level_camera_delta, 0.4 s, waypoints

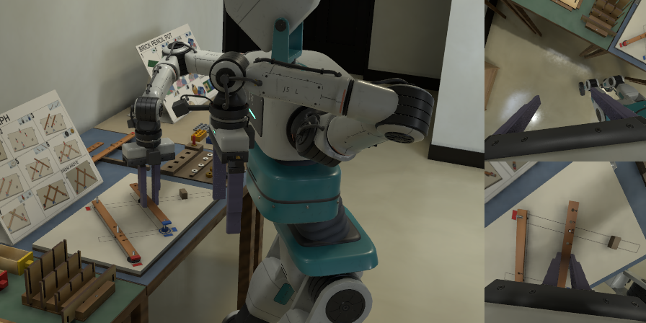R -215 891 1820, 0 100 0, 89 0 45, 21. L -8 622 1247, 0 100 0, -21 0 98, 128. Base. Camera 942, 1 39 92, 100 -4 0

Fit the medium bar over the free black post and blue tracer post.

R500511500500499500479 B500500500
